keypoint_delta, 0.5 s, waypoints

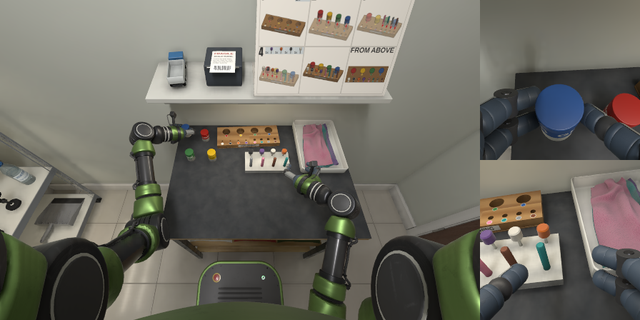R 225 656 387, 2 52 85, 100 1 -3, 54, tips 0 -36 146, 12 35 146, -12 35 146. L -251 697 615, 14 64 75, 98 0 -17, 30, tips 0 23 145, 12 -24 147, -12 -23 146. Base. Head 0 57. Camera 787, 0 84 54, 100 0 0

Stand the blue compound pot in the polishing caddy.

R500500500496500500505500500t500500500i500500500m500500500 L588474494485500503514500497t500489497i500511497m500509498 B500500500
